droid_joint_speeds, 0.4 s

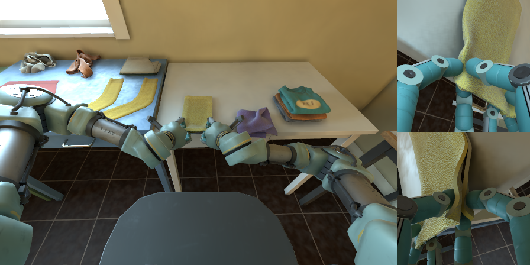R joints 56 30 -75 130 45 -106 -78, 520 -40 832, 78 25 -57, -54 -17 -82, 6, tips 0 -13 145, 9 5 143, -9 5 144. L joints 88 30 -115 132 42 -94 -48, 520 59 834, 79 -24 -57, 55 -16 82, 5, tips 0 11 144, 9 -5 144, -9 -4 144. Torso joints 262. Base. Head 0 49. Camera 104 0 1295, 66 0 -75, 0 -100 0

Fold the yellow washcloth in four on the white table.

[0.23, -0.03, 0.14, 0.05, 0.41, -0.21, 0.08, 1.00, 0.000, 0.000, 0.000, 0.000, 0.000, 0.000, 0.000, 0.000, 0.000, 0.26, 0.03, 0.11, 0.05, 0.30, 0.06, -0.10, 1.00, 0.000, 0.000, 0.000, 0.000, 0.000, 0.000, 0.000, 0.000, 0.000, 0.000, 0.000, 0.000, 0.000, 0.00, 0.00]
